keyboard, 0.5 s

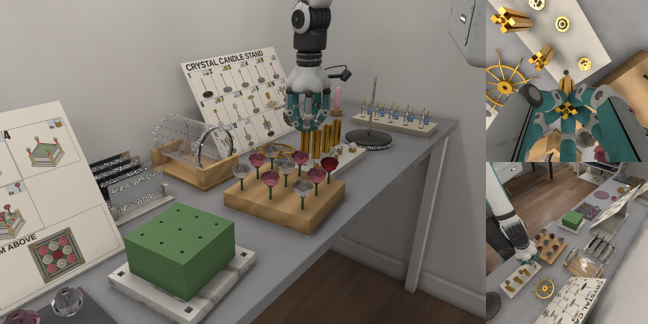R 151 301 882, 0 100 0, -66 0 -75, 13, tips 0 -15 146, 14 -4 145, 7 12 145, -7 12 145, -14 -4 145. Base. Camera 431, -1 41 91, 100 3 0

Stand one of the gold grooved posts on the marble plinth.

> a12 r15 s13 z5 thumb 0 1 -1 index -1 0 -1 middle 1 -1 -1 ring 0 -1 -2 little 2 0 -2
